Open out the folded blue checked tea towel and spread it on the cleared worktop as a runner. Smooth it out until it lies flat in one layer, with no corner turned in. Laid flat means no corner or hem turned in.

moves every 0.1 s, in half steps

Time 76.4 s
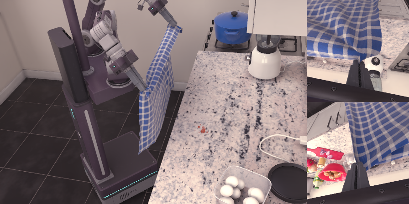C538 R470700524550577461550511586002e430663612 L507701658560575473541500591002e411667702

R516548500476512530500 L510562501500502500500
R524548499476510530500 L516568498
R535556491477510525500 L521578493
R548562485479506521500 L526588486500502498500
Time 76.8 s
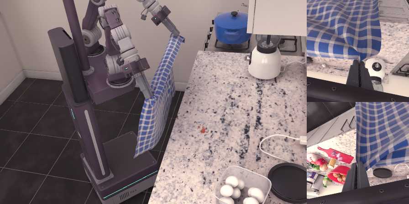C538 R475711523531578446552534579002e433662620 L510715656560575472542500591002e412668701

R564562479486500512500 L532592481499502496500
R575556473492496503500 L538588481499502496500
R582550468495492497500 L541580476499502496500
R586544464495488497500 L545574476499502494500
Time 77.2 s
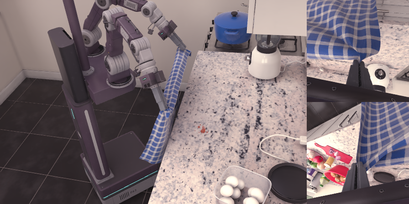C538 R490724518529576442549541577002e439664613 L518734651561574471543500590002e419673697

R586540462495488495500 L545564474499502494500
R586540462495488495500 L545556474497502494500
R588540461495490493500 L545546474497502492500
R587540460493492493500 L543540476
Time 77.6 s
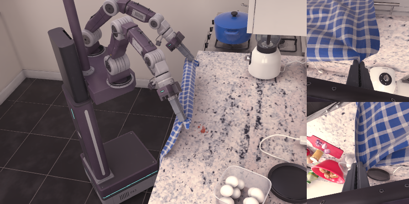C538 R508733510535574443544540580002e449671602 L528746644564571469544500590002e429682693

R587540460493492493500 L541534476497502494500
R585540460493492493500 L541528474497502492500
R586542462491494491500 L541526474497502492500
R586542462489494491500 L541526474497500492500
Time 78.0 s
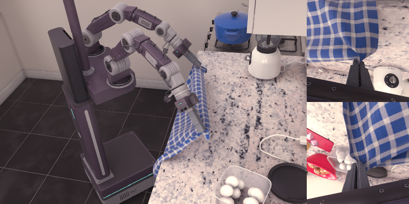C538 R526742502541571443541541581002e460682592 L537752638566567467545500589002e436692689

R586542462486494490500 L541530474497502490500
R586544462486494486500 L541530472496502488500
R586544464483494482500 L541528474494502485500
R586544464479496479500 L541528474494502483500
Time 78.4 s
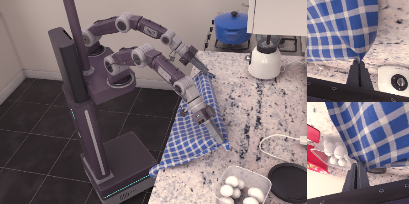C538 R544752495550563440541544580002e469699584 L545759631570561464546500589002e441704685

R580550467479496479500 L537532475494502483500
R567558470481498480500 L529540480494502485500
R540566480486500486500 L516550488
R511568492493500493500 L505556495
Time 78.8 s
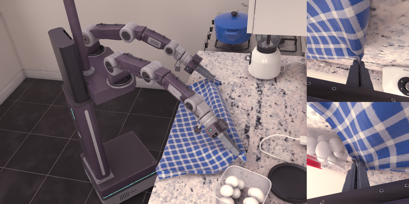C538 R558765489558549435545547576002e476719581 L552768626575553460547500588002e445718682

R494562497500502498500 L496554503
R488550500502502500500 L493546505
R490530499 L493528505
R492508499500502500500 L497510506
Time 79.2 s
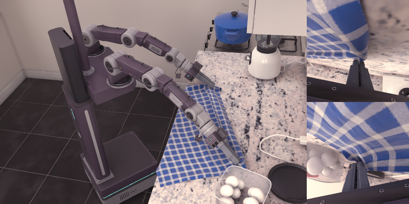C538 R558776490558549435546546576002e477726580 L552777625576552460547500588002e446724681

L497502506
hold
hold
hold
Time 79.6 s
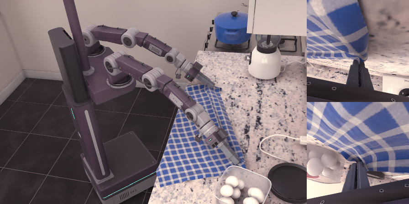C538 R558776490557550435546546576002e477726580 L552777625576552460547500588002e446724681

hold
hold
hold
hold
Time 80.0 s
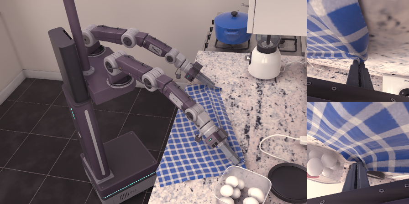C538 R558776490557550435546546576002e477726580 L552777625575552460547500588002e446724681

hold
hold
R497498505500500500500
hold
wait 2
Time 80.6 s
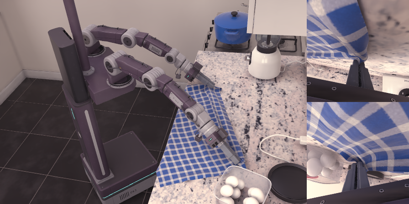C538 R558776490558550435546546576002e477725580 L552777625575552460547500588002e446724681

R494496499498500500510
hold
hold
hold
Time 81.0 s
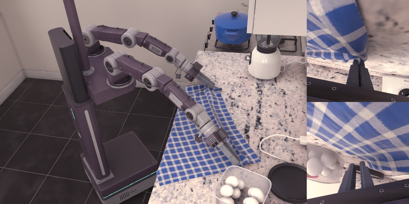C538 R558776490558550435546546576012e477725580 L552777626575553461547499588002e446724681

R496496501500502500510
R489496495
R480496487498502498500
R475492483498502500500
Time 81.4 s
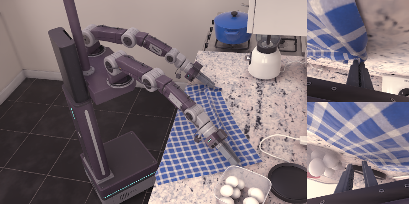C538 R556776488557549434547546575022e476726579 L552777626575553461547499588002e446724681

R478484487496500503500
R475470497499498508500
R471456510502496514497
R470444528501492520500
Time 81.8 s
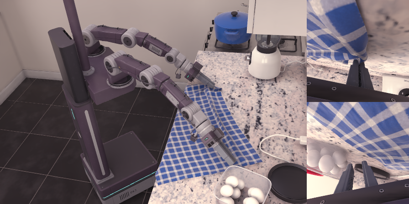C538 R552770486555552435543549576022e474719579 L552777625575553461547499588002e446724681

R468444545502486526500
R475460540501488522500
R489482520502494512500
R497498506
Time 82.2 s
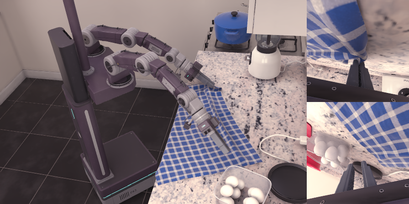C538 R548762493552559439531554578019e472706582 L552777626575552461547499588002e446724681

hold
hold
hold
hold
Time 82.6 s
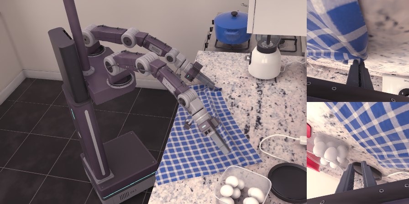C538 R548763493552560439530554579019e472706582 L552777626575553461547499588002e446724681

hold
R504492544510498503497
R508488588519496503500
R509484610523494507500
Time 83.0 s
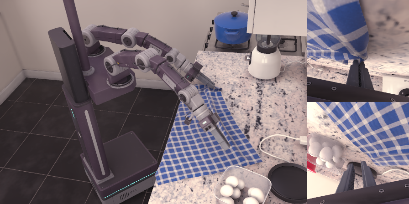C538 R549762501552564443529549582016e472700586 L552777625575553461547499589002e446724681

R510488612525492507495
R510492612525492507500
R507496610523492509500
R507498610521492509500
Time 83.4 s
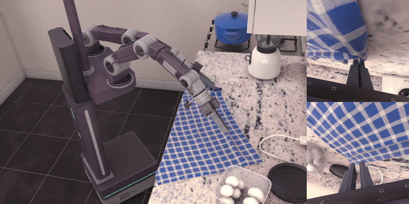C538 R551760524551575457522536590011e471689594 L552777626575553461547499588002e446724681

R508500612521492509497
R508500612521492509500
R506502612520490511500
R503506611520488511500
